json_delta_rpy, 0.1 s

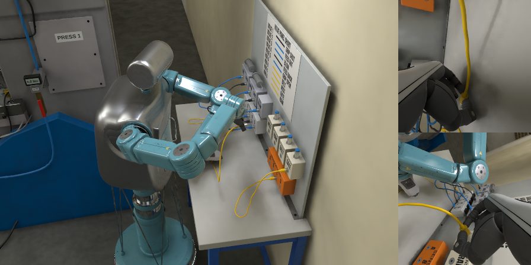R 464 -48 320, 42 12 -90, -26 97 0, 2, tips 17 34 106, 18 58 108, 6 45 62. L 317 99 0, -19 58 -79, -95 -32 0, 4, tips 17 -33 106, 18 -60 107, 7 -44 74. Base. Camera 456 -1292 1245, -11 79 -61, 99 12 -2

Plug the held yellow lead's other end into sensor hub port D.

{"right": {"grip": 0.01}, "left": {"thumb": {"thumb_x": 0.9, "thumb_y": 1.1, "thumb_z": 0.0}, "index": {"index_x": 0.1, "index_y": -2.9, "index_z": 1.0}}}
